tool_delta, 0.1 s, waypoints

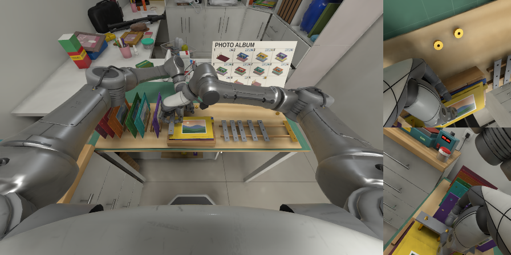R -85 441 333, -12 99 -10, -99 -12 -4, 6, tips 17 35 122, 18 66 124, 7 48 71, -11 45 63. L 3 454 423, 32 3 -95, -3 -100 -4, 5, tips 16 -35 134, 17 -66 135, 7 -47 80, -11 -44 71. Base. Head 0 55. Camera 540, 0 82 57, 100 0 0

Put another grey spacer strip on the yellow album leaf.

R499499512500500501494t500504499i501495498m500500499r500500499 L499500500499499500501t500500500i500500500m500500500r500500499 B500500500 E499497
